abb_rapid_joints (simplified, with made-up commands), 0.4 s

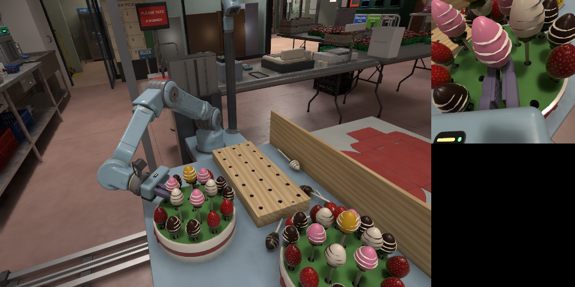R joints 44 49 1 74 47 102 25, 640 -287 121, 65 73 -18, 75 -66 1, 5. Torso joints 350. Base. Camera 1153 -314 556, -83 26 -50, 34 94 -7
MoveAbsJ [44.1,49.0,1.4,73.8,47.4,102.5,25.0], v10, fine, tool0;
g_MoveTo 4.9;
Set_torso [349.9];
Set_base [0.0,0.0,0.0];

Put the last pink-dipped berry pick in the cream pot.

g_MoveTo 18.9;
Set_base [0.0,-0.1,0.0];
